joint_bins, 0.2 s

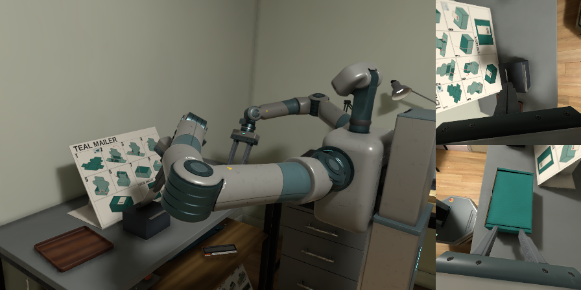R joints 107 42 -109 102 -61 59 -40, 602 -118 868, -1 46 -89, 100 3 0, 59. L joints 131 80 -115 133 -102 81 -29, 522 431 942, 52 7 -85, -84 -12 -53, 0. Torso joints 540. Camera -251 1096 1369, 60 -75 -27, -77 -63 5

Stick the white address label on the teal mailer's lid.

128 128 128 128 128 127 128 117 135 110 127 129 134 128 143 0 129
